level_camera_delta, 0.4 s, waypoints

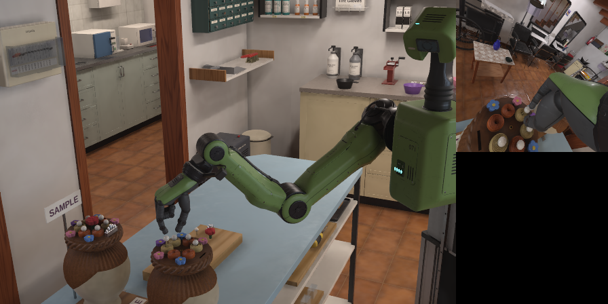R -156 623 1210, -6 100 -2, -94 -6 -32, 8, tips 15 31 124, 15 63 125, 7 44 68, -10 41 61. Base. Camera 1734, -1 33 94, 100 3 0

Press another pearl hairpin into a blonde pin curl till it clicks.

R500507500500500500501t500500500i500500500m500500504r500499504 B500500500
